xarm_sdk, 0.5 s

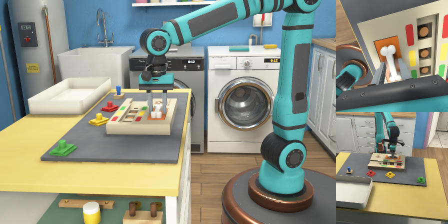R 542 192 59, 0 0 -100, 100 -4 0, 34. Camera 434 1238 385, 7 -95 -30, -100 -6 -3
arm.set_servo_cartesian([542.4, 191.9, 59.2, -179.9, 0.2, 87.9])
arm.set_gripper_position(264)

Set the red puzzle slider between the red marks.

arm.set_servo_cartesian([548.0, 187.2, 86.0, -179.8, 0.2, 89.4])
